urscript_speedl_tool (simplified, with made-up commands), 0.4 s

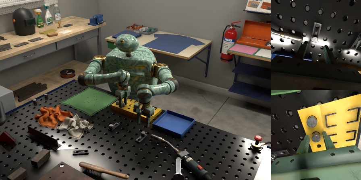R -73 973 1635, 0 100 0, 56 0 83, 42. L 54 930 1345, -1 100 0, -83 -1 56, 50. Base. Camera 1026, 0 47 88, 100 -1 0

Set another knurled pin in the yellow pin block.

right: speedl(in_tool([0.005, -0.002, -0.069, 0.00, 0.00, 0.00]), a=5)
right: rq_move(158)
left: speedl(in_tool([0.000, 0.000, 0.000, 0.00, 0.00, 0.00]), a=5)
left: rq_move(140)
set_base([0.000, 0.000, 0.000])
